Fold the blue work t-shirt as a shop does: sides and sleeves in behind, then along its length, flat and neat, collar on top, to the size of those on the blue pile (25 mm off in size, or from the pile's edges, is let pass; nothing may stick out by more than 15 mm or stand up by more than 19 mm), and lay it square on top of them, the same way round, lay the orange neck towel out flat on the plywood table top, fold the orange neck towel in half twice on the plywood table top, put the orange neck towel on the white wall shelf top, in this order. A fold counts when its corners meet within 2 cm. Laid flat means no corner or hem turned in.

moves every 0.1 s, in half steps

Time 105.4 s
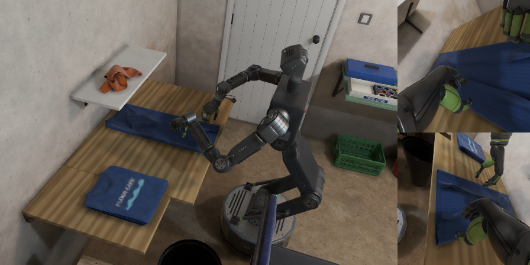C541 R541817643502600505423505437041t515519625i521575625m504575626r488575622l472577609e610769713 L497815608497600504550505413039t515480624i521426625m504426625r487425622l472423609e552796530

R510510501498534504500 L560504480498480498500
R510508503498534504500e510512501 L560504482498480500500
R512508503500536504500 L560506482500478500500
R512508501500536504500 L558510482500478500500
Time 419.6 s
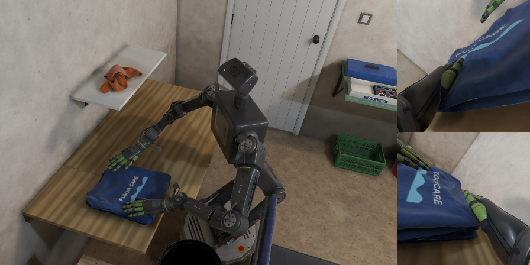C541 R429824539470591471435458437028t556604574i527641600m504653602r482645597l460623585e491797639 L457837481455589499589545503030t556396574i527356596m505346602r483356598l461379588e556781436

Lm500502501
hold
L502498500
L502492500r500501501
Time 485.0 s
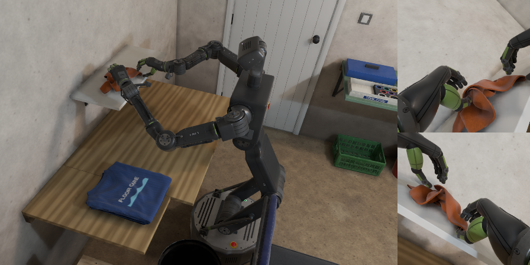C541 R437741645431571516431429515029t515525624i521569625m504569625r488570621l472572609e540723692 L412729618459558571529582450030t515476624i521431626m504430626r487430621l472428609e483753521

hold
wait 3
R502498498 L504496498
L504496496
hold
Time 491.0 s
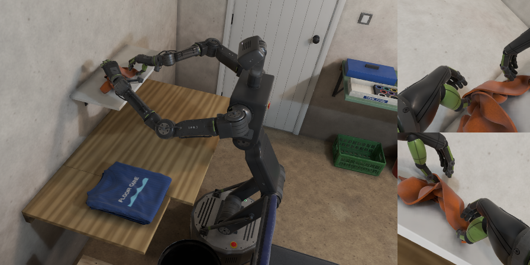C541 R426743650447584512418446519029t515525624i521569625m504569625r488570621l472572609e535717687 L401727625459557571529582451030t515476624i521431626m504430626r487430621l472428609e482748535

R498498500494500481500 L502492496
R498498500494500481500
R498496500496500483500 L502494496
R500498500497500488500
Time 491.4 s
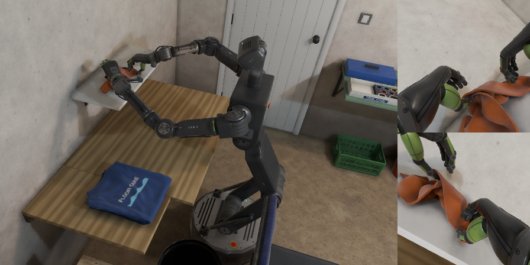C541 R425743650458591508412458520029t515525624i521569625m504569625r488570621l472572609e533714684 L401727625459557571529582451030t515476624i521431626m504430626r487430621l472428609e482747535

R502498498499500494500
L504496498
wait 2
Rt500501500m500499500r500499500l500499500 Lt500499500i500502500m500502500r500501500l500501500
Rt500505500i500496500m500495500r500495500l500495500 L504498498t500495500i500506500m500506500r500505500l500505500
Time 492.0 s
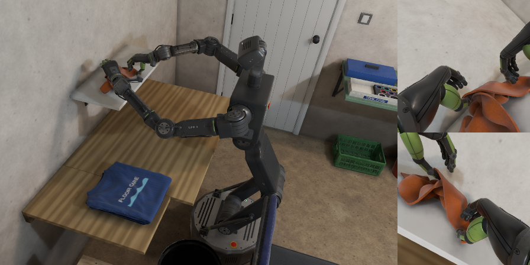C541 R426743650460591508411459520029t515525624i521569625m504568625r488569621l472571609e533714683 L401726625459557571529582451029t515475624i521432626m504431626r487431621l472429609e482747534

R504500498 L504500496
R506500499t500505500i500496500m500495500r500495500l501495500 Lt500495500i500506500m500506500r500505500l500505500
Rt500504500i500496500m500495500r500495500l501494500 L506500497t500495500i500506500m500506500r500505500l500505500
R506498499t500504500i500496500m500495500r500495500l500494500 L506500497i500506500m500506500r500505500l500505500
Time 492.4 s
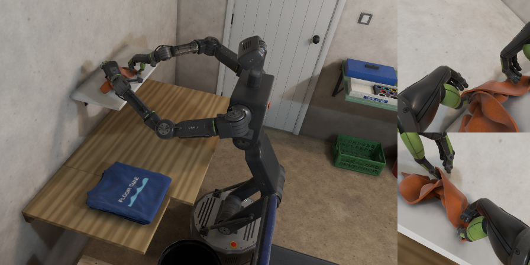C541 R426744650460591508411459520017t515531624i521564625m504562625r488562622l473564609e533714684 L401727624459557571529582451015t515469625i521439626m504439626r487438622l472436609e482748534

R506498499t500504500i500496500m500495500r500495500l500495500 L506502497t500496500i500506500m500506500r500505500l500505500
R506500499t500504500i500496500m500495500r500495500l500495500 Lt500495500i500506500m500506500r500505500l500505500
R506500499t500504500i500495500m500495500r500495500l500494500 L504500496i500506500m500506500r500505500l500505500
Rt500505500i500495500m500495500r500495500l500494500 L504502496t499495500i500507499m500507499r500505500l500505500
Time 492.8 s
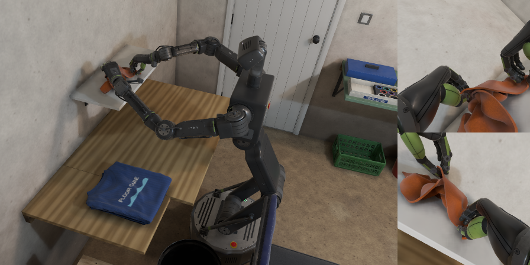C541 R427744650460591508411459520006t515536624i521558625m504555625r488556622l472557609e533714684 L401728624459557571529582451003t516464625i521446626m504446626r487444622l472442609e482748533

R506498499t500505500i500495500m500495500r500495500l500494500 L504502496t499495500i500507499m500507499r500505500l500505500
R506500497t500505500i500495500m500495500r500495500l500494500 L504500496t499494499i500506498m500506499r500505500l500505500
Rt500505500i500495500m500494500r500495500l500495500 L506498497t500492499r500505500l501505500
R504498498t500506500i500495500m500493499r500495500 Lt501487496i499507497m501504498r500506500l501505500
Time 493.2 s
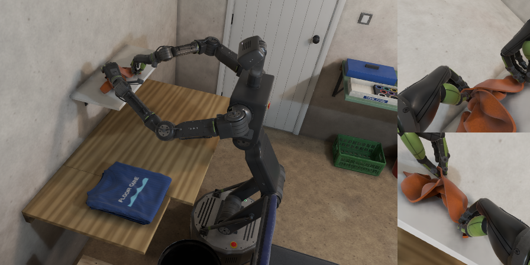C541 R427744650460591508411459520000t515539625i521553626m504552627r488550622l472550610e533714684 L402728623459557571529582451000t515464626i522448626m503451626r487450622l472448609e482749533

Rt500507499i500495499 L504498498t503470487i497516493m501508495
Rt500508499i500495499m500496498 Lt505457475i496525488m502513492
Rt501521492i499490496m501491496 Lt506454472i495527487m501514492
Rt504536481i498482491m502487492 Li493525487
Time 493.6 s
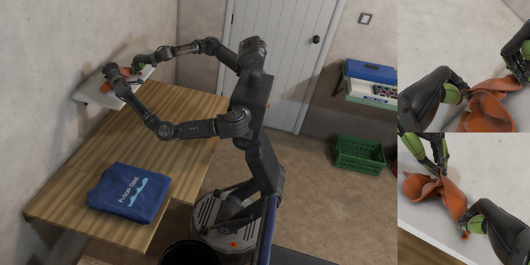C541 R427744650460591508411459520000t515544625i521551626m504547626r488547622l472549610e534714685 L402729623459557571529582451000t515459624i522449626m504452625r487453622l473451609e482749533

Rt507549471i497473486m502484491 Li495527486
Rt507545472 Li496527485m501514492
Rt507541474m503489494
Rm502489493 Lt507457473
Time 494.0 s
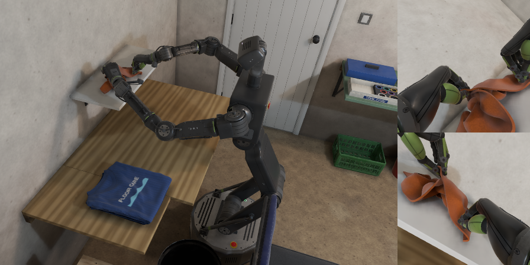C541 R427744650460591508411459520000t514551623i522551626m504545625r488547622l472549610e534714685 L402729623459557571529582451000t515459624i522448626m503452625r487453622l473451609e482749533

Li496528485
Lt507457473
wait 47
L504496498
R506494501 L506490497
R508490501502500502500 L507484495
R510484501e502492500 L509478493500498500500
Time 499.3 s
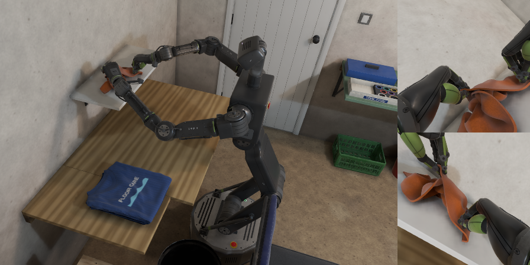C541 R428744650459591509411459520000t514552623i522551626m504545625r488547622l472549610e534714685 L402727623459557571529582451000t515458624i522448626m503452625r487453622l473451609e482749532

R510482501502500502500e504488500 L509476493
R508488501 L507484495
hold
hold
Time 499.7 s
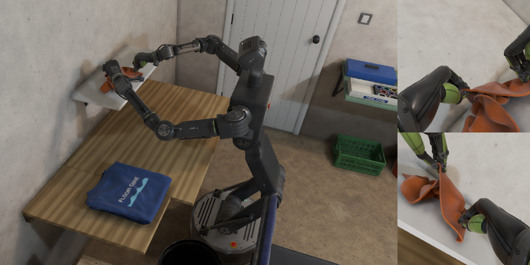C541 R429741650459591509412458520000t514552623i522551626m504545625r488547622l472549610e535712686 L403724622458557571529582451000t515458624i522448626m503452625r487453622l473451609e481747531

R502498498t501492502i499499500m500505501r500504500l500502500
Rt500491501i499500500l500503500
Rt499491500i500499499
Rm499504501
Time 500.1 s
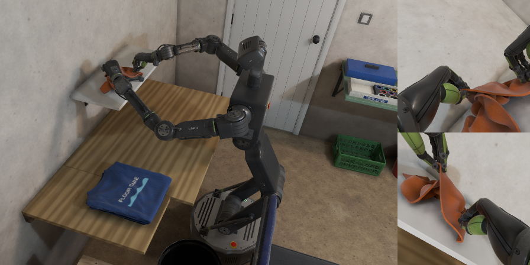C541 R429742650459591509412458520000t515547623i522554627m504546624r488551622l472552609e535712685 L403724622458557571529582451000t515458624i522448626m503452625r487453622l473451609e481747531

Rt499502498i500494498m499503501
R504496500500500502500t499503498i500498499l500501500 L504494498
R508488501502500504500t499492501i501507502m498512504r499509501l498508501 L509482495
R516480504502500504500t498474502i501522503m498527505r499519501l497520502 L511468491e495480491
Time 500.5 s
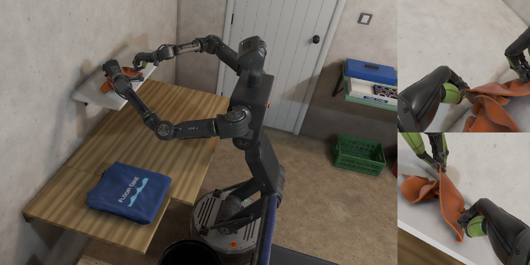C541 R429741650458590510412456520000t515546621i523552626m504547624r488553622l472554610e536712686 L403723622458557571529582451000t515458624i522448626m503452625r487453622l473451609e481747530

R522474504501500506500t498464501i501530501m498534503r500528500l500528500 L515458488
R524476505501500508500t500471500i500524500m500521500l502523499 L520454486500498500500
R526478505503498508500t501485499i499516498m501513498r501513499l503511498 L520454486
R527480507503498508500t501495500i498506498r500505499l502505499 L519454488500498502500
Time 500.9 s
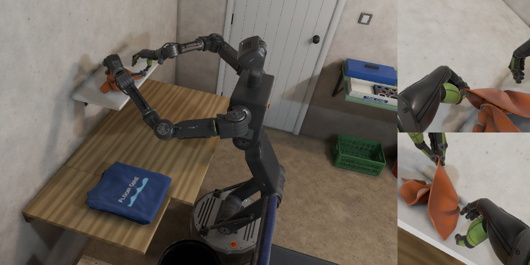C541 R434736652453587511415451519054t513511623i523581628m502579627r488580622l472582610e540711690 L406714619457557570530582451000t515458624i522448626m503452625r487453622l473451609e480742526

R531480507501498508500m501504499 L522454486502496502500
R531482507501498508500 L524454486
R534482506501496508500t501501501m501500500 L524454486502496500500
R536482506501496508500i500500499 L524454486502496502500
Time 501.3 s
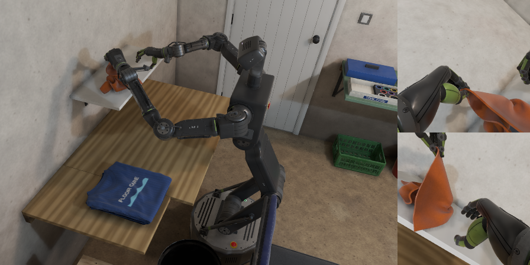C541 R440732653447584511418446516057t514510623i522583626m503583626r487582621l473584609e545712695 L410705616455556570530583453000t515458624i522448626m503452625r487453622l473451609e480738522

R536484506501498508500i499499499 L524456486502496502500
R534486506501498508500e526498517 L524454486
R534486504503498508500 L523452488502498500500
R536486504503496508500 L523454488502496500500e499476492
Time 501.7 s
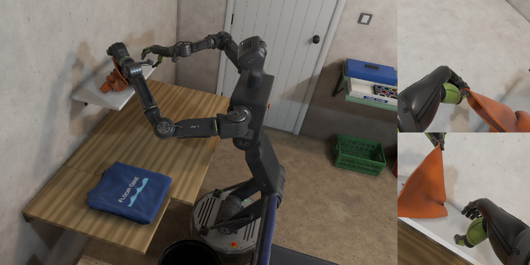C541 R447729655441580511421440514056t515511624i521582625m504582626r487582621l473584609e552712699 L414696614453555569531584455000t515458624i522448626m503452625r487453622l473451609e480735520

R536486502501496508500 L522454486502496502500
R536486502501496510500 L522454486502494502500
R534486502501496510500 L521454488502494502500
R534488502501496510500 L521454490504496502500
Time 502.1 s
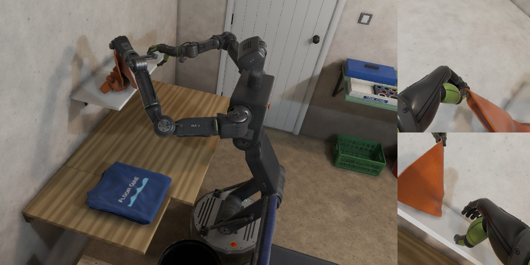C541 R454727655435576510425435511056t515511624i521582625m504582626r487582621l473584609e559714703 L418686611450553568531585457000t515458624i522448626m503452625r487453622l473451609e480730518

R534490500501496510500 L519454490504496502500
R532490498501496508500 L519456490502496502500
R530490497501496508500 L519460490502496502500
R528490499501496508500 L517466490502496502500
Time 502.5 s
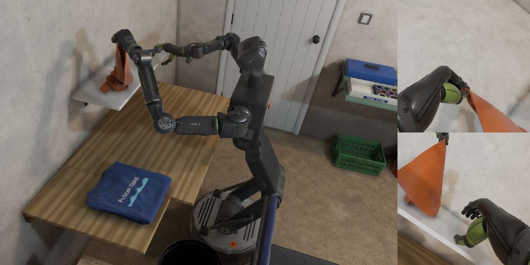C541 R461725655430571508430429509056t515511624i521582625m504582626r487582621l473584609e565716706 L422677609447551568531586460000t515458624i522448626m503452625r487453622l473451609e480726518

R524492499501498506500 L513470491502496500500
R520494498502498504500e515498506 L511474493
R516496498502498504500 L509480495500498500500
R512496497 L507484495500498502500
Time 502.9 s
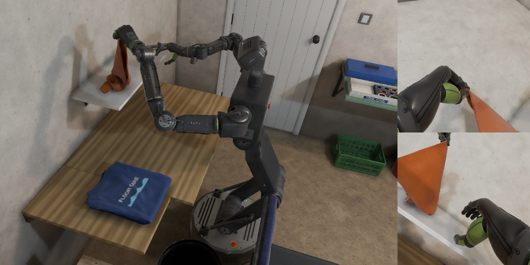C541 R465723655427568508433426507056t515511624i521582625m504582626r487582621l473584609e569716707 L424672608445551567532586461000t515458624i522448626m503452625r487453622l473451609e480724518

R506498497500500502500 L506490497
hold
hold
hold
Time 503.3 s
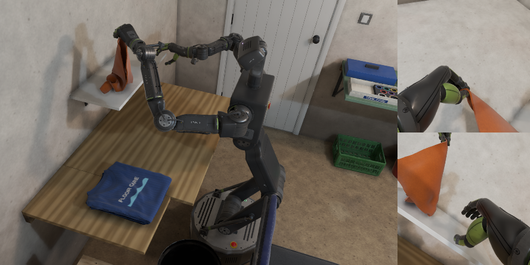C541 R465723655426567508433426507056t515511624i521582625m504582626r487582621l473584609e569717708 L424671608445550566532586461000t515458624i522448626m503452625r487453622l473451609e480723518

hold
hold
hold
hold
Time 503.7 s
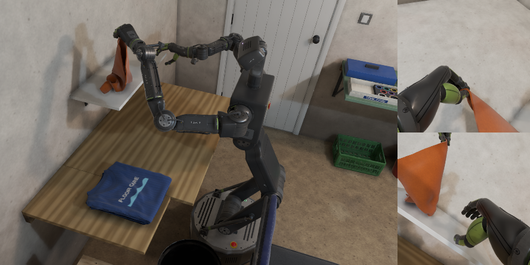C541 R465723655426567508433426507056t515511624i521582625m504582626r487582621l473584609e569717708 L424671608445550566532586461000t515458624i522448626m503452625r487453622l473451609e480723518

hold
hold
hold
hold
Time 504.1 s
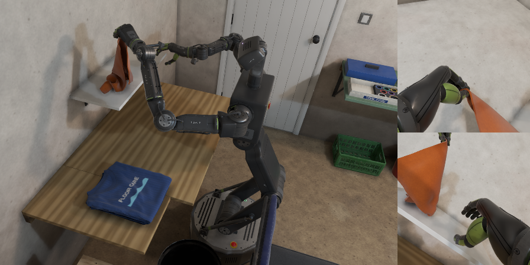C541 R465723655426567508433426507056t515511624i521582625m504582626r487582621l473584609e569717708 L424671608445550566532586461000t515458624i522448626m503452625r487453622l473451609e480723518

hold
hold
hold
hold
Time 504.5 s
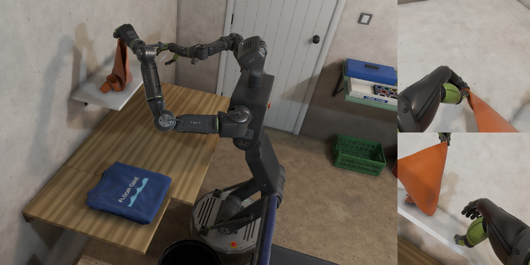C541 R465723655426567508433426507056t515511624i521582625m504582626r487582621l473584609e569717708 L424671608445550566532586461000t515458624i522448626m503452625r487453622l473451609e480723518

hold
hold
hold
hold
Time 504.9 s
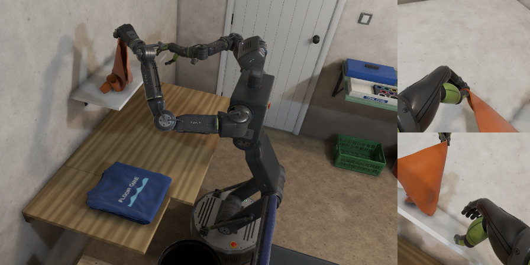C541 R465723655426567508433426507056t515511624i521582625m504582626r487582621l473584609e569717708 L424671608445550566532586461000t515458624i522448626m503452625r487453622l473451609e480723518

hold
hold
hold
hold
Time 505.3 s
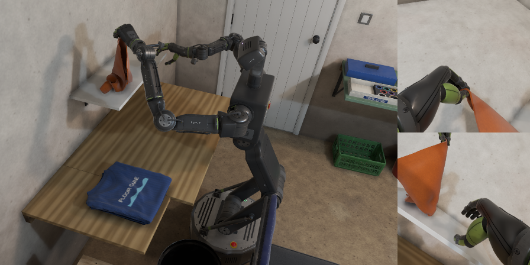C541 R465723655426567508433426507056t515511624i521582625m504582626r487582621l473584609e569717708 L424671608445550566532586461000t515458624i522448626m503452625r487453622l473451609e480723518

hold
hold
hold
hold
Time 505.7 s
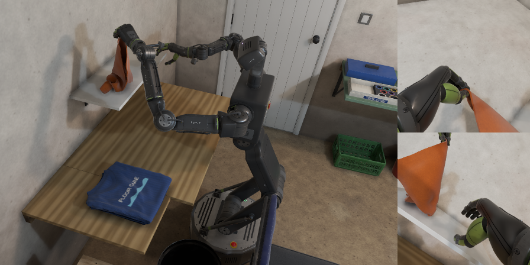C541 R465723655426567508433426507056t515511624i521582625m504582626r487582621l473584609e569717708 L424671608445550566532586461000t515458624i522448626m503452625r487453622l473451609e480723518

hold
hold
hold
hold
hold
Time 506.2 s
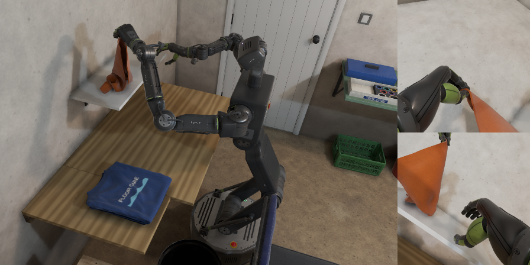C541 R465723655426567508433426507056t515511624i521582625m504582626r487582621l473584609e569717708 L424671608445550566532586461000t515458624i522448626m503452625r487453622l473451609e480723518

hold
hold
hold
hold
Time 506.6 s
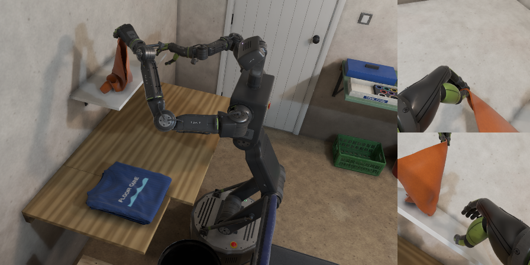C541 R465723655426567508433426507056t515511624i521582625m504582626r487582621l473584609e569717708 L424671608445550566532586461000t515458624i522448626m503452625r487453622l473451609e480723518

hold
hold
hold
hold
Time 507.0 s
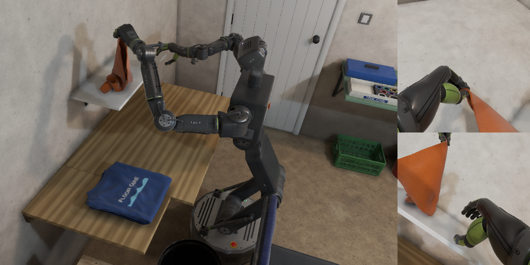C541 R465723655426567508433426507056t515511624i521582625m504582626r487582621l473584609e569717708 L424671608445550566532586461000t515458624i522448626m503452625r487453622l473451609e480723518

hold
hold
R502498500498500502500t500497500i500504500m500503499r500504500l500503500 L504496500502496500500
R502496504494502501500t500493500i500508500m500507499r500508500l500505500 L505494507502494500500
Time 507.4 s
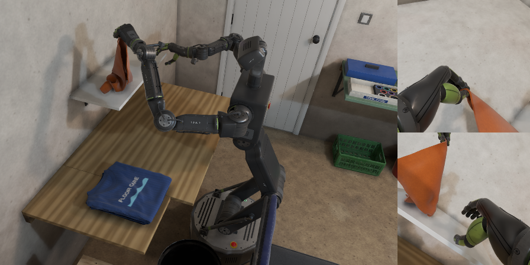C541 R465723655426567507434426508059t515510624i521584625m504584625r487584621l473586610e569717708 L424671608444550566532587462000t515458624i522448626m503452625r487453622l473451609e480723519

R501496508490502503500i500507500 L509494511500492500500
R501496510485502504500r500504500l500502499 L510492515500488500500
R501494512483504506500l500502499 L514490520500484502500
R501492512481504506500 L516488522500482502500
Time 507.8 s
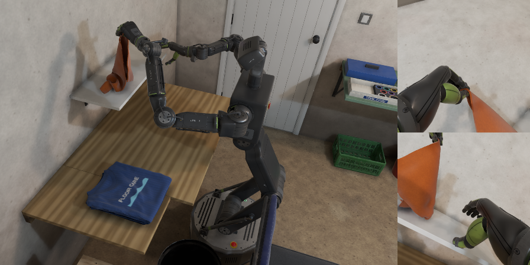C541 R465722658424565502436425518070t515504624i521589625m504589625r487590621l472590609e571719708 L426669612437550560535587465000t515458624i522448626m503452625r487453622l473451609e480722523

R498494514479504506500 L514486522502480502500
R498494514477504508500l500501500 L514486524502480502500
R498494514477504508500 L514488524502480502500
R500492514479506508500 L515488524502480502500
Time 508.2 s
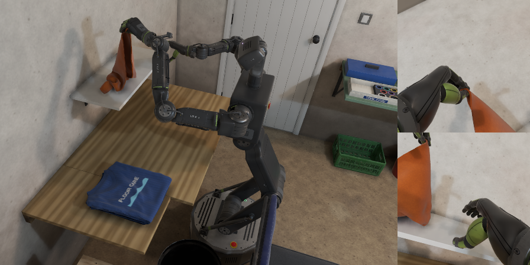C541 R464721661421561493441426532070t515504624i521589625m504589625r487590621l472592608e572722709 L428667617428548551539588472000t515458624i522448626m503452625r487453622l473451609e480720531

R500494514479506506500 L515486524502480502500
R498494514477504508500 L514486522500480500500e506476537
R498494514477504508500 L514486522500480500500
R499492512479504508500 L514488522502480502500
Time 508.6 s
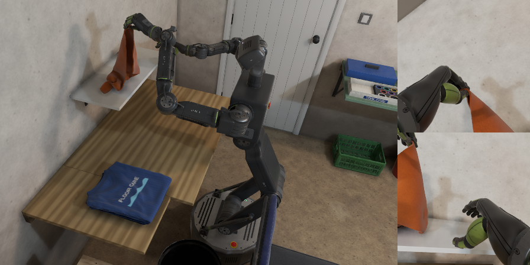C541 R463720665417555486446430547070t515504624i521589625m504589625r487590621l472592608e574724710 L430665623422547540542588478000t515458624i522448626m503452625r487453622l473451609e481715539

R499494512479504506500 L514488524502480502500
R499494512479504506500 L514486522500480502500
R499494512479506506500 L512488521500480502500
R499494512479506506500 L512488521502482502500
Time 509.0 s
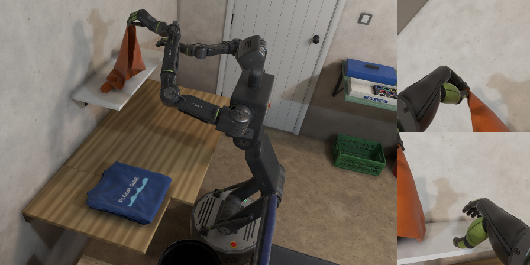C541 R462719668415548481451436559070t515504624i521589625m504589625r487590621l472592608e575726710 L432663628416546528544589485000t515458624i522448626m503452625r487453622l473451609e484711549

R499494510481504506500 L512490517502484502500
R501496508485502506500 L511490513500486502500
R502496504489502505500 L507492509500490500500
R500494502494502503500e500496498 L506492505502492500500
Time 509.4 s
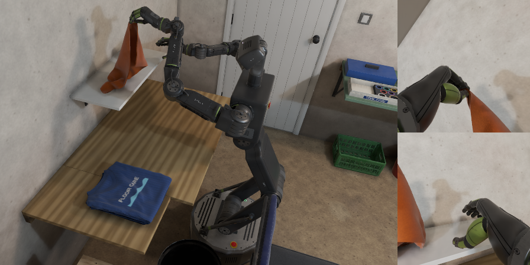C541 R462719670412543478454441567070t515504624i521589625m504589625r487590621l472592608e575728710 L434661631413546521544589490000t515458624i522448626m503452625r487453622l473451609e487708556

R500496498 L504496500
R502496496498500500500
hold
R502498496
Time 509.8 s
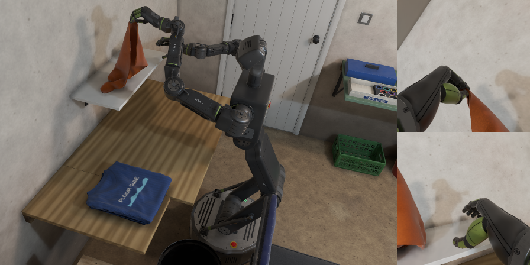C541 R462718670412542477454442568070t515504624i521589625m504589625r487590621l472592608e575727710 L434661631413545520544589491000t515458624i522448626m503452625r487453622l473451609e488707557

L504498496
hold
hold
R501498494
hold
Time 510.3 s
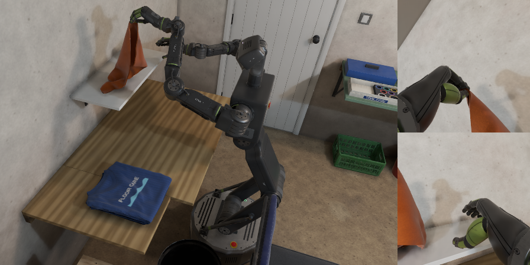C541 R462719670412542477454442568070t515504624i521589625m504589625r487590621l472592608e575727710 L434661631413545520544589491000t515458624i522448626m503452625r487453622l473451609e488707557

hold
hold
hold
hold
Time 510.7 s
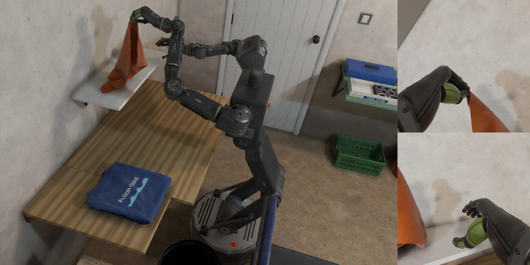C541 R462719670412542477454442568070t515504624i521589625m504589625r487590621l472592608e575727710 L434661631413545520544589491000t515458624i522448626m503452625r487453622l473451609e488707557

hold
hold
B492500500
B477500500
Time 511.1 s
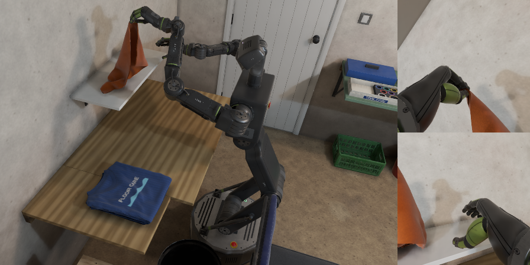C541 R462719670413543477454442568070t515504624i521589625m504589625r487590621l472592608e576727710 L434661631413546520545589491000t515458624i522448626m503452625r487453622l473451609e489707557

B462500501
B455500501
L521488490500500502500 B457500500
B468500500
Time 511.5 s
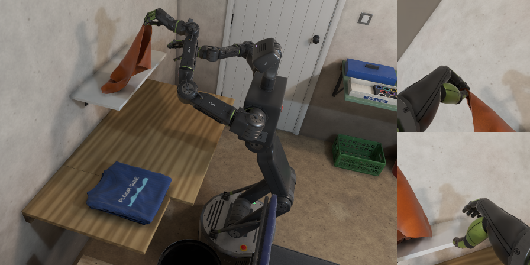C541 R482717663412542477455442567070t515504624i521589625m504589625r487590621l472592608e593727705 L454659625413544520544590491000t515458624i522448626m503452625r487453622l473451609e505707551

B485500500
hold
hold
hold
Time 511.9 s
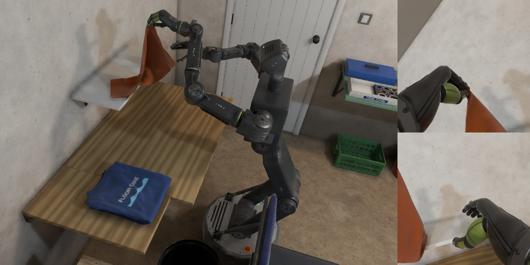C541 R482719663413543477454442568070t515504624i521589625m504589625r487590621l472592608e595727703 L453662625413546519545589490000t515458624i522448626m503452625r487453622l473451609e509708550

hold
hold
hold
hold
